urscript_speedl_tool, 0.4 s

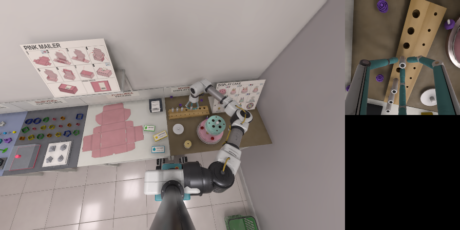R 173 1045 558, 1 100 0, -13 0 -99, 27, tips 0 -20 200, 17 10 199, -17 10 199. Base. Camera 1113, 0 91 42, 100 0 0

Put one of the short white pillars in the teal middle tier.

speedl(in_tool([0.000, -0.001, 0.002, 0.00, 0.00, 0.00]), a=5)
rq_move(224)
set_thumb([0.000, 0.014, 0.000])
set_index([-0.012, -0.006, 0.000])
set_middle([0.013, -0.007, 0.000])
set_base([0.000, 0.000, 0.000])
